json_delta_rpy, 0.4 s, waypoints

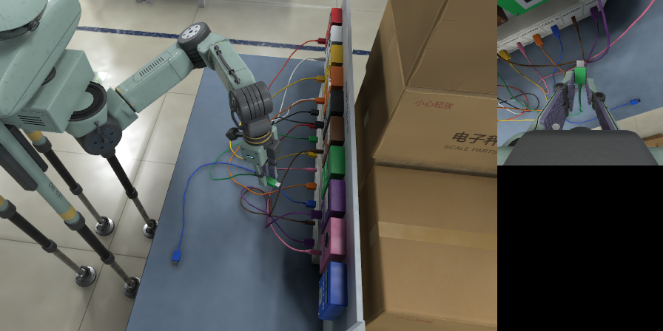R 695 -69 204, 16 -7 -98, -37 -93 1, 19. Base. Camera 718 -568 975, -7 56 -82, 99 13 0

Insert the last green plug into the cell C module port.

{"arm": {"position": {"x": 63.7, "y": 24.5, "z": -5.1}, "rotation": {"roll": 0.4, "pitch": -0.1, "yaw": 17.2}, "grip": 0.00}}
